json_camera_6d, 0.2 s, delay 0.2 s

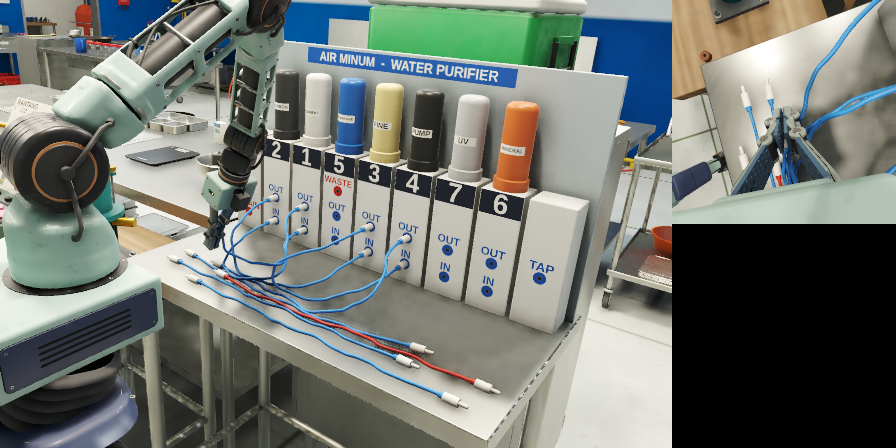R -276 36 1291, -36 74 57, 65 -25 72, 2. Base. Camera 563, 5 -93 -36
{"arm": {"position": [-0.276, 0.036, 1.291], "rotation": [-0.673, -0.629, 0.389, 0.648, -0.248, 0.720], "gripper": 0.002}, "base": [0.000, 0.000, 0.000]}

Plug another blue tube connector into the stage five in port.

{"arm": {"position": [-0.278, 0.061, 1.301], "rotation": [-0.673, -0.630, 0.388, 0.649, -0.251, 0.718], "gripper": 0.006}, "base": [0.000, 0.000, 0.000]}
